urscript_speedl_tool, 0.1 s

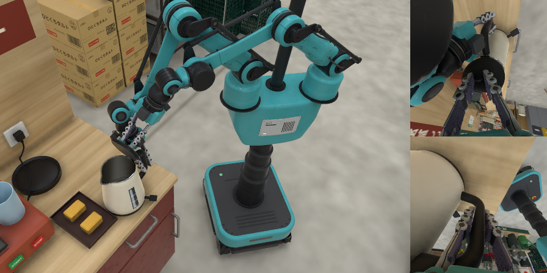R -170 1047 794, 31 94 -16, 55 -4 84, 22. L -202 849 749, -51 84 -19, 77 35 -53, 23. Camera 1987, 4 74 67, 100 -6 0

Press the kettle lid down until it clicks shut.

speedl(in_tool([0.000, 0.000, 0.000, 0.00, 0.00, 0.00]), a=5) # right
rq_move(255) # right
speedl(in_tool([-0.088, 0.018, 0.088, -0.06, -0.21, 0.52]), a=5) # left
rq_move(227) # left
